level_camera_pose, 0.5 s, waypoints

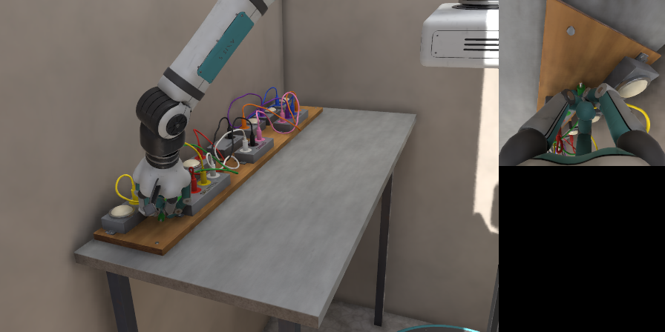R -200 442 842, -18 92 34, -50 -38 77, 22, tips 0 20 115, -4 5 131, 10 13 146, 15 -15 89, -15 -4 146. Base. Camera 473, -2 38 92, 100 5 0
R450611461482592534450462577022t500500500i500500500m500500500r500500500l500500500 B500500500

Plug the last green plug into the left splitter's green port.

R450611461482592534450462577016t500506491i488500488m490485490r498499504l512502495
